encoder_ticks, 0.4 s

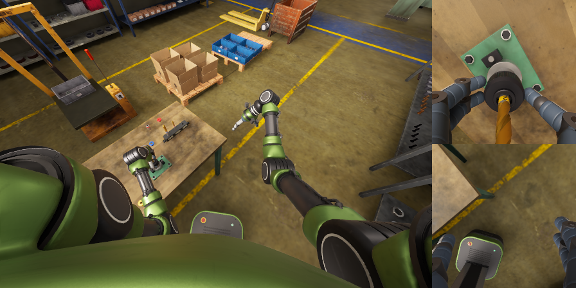R joints -5 34 71 42 -107 82, 663 -94 211, 12 5 -99, 38 -92 0, 126, tips 0 -75 146, 12 74 147, -12 74 147. L joints 38 -9 109 15 -63 157, 401 441 90, -1 0 -100, 95 30 -1, 48, tips 0 34 145, 12 -32 146, -12 -32 146. Torso joints 769. Camera 101 10 919, 50 7 -86, 14 -99 0
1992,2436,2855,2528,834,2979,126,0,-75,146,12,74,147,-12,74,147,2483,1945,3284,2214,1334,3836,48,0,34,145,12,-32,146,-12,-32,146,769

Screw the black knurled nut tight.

1992,2436,2854,2528,834,2979,126,0,-75,146,12,74,147,-12,74,147,2530,1972,3256,2394,1212,3513,41,0,28,145,12,-26,147,-12,-27,146,769
